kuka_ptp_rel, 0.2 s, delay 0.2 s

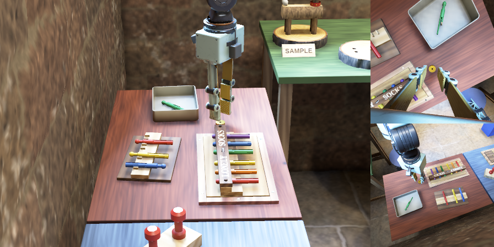R joints -7 51 92 1 37 -134, 869 112 58, -1 1 -100, -63 -78 0, 39. Torso joints 150. Camera 957 1703 837, 1 -89 -46, -100 0 -2

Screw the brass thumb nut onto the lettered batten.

PTP_REL {A1 0.01, A2 0.57, A3 -0.05, A4 -0.01, A5 -0.50, A6 0.00}
